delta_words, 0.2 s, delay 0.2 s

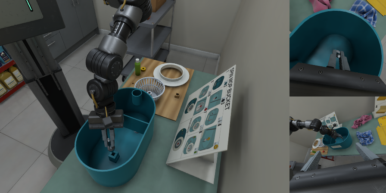R -465 245 262, 83 55 4, -15 30 -94, 110. L -126 557 286, 2 90 -43, -100 0 -6, 11. Base. Camera 705, 0 74 68, 100 0 0

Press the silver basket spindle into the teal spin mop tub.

R right 0 L down 35 away 1 tipaway 0 close 11 B500500500
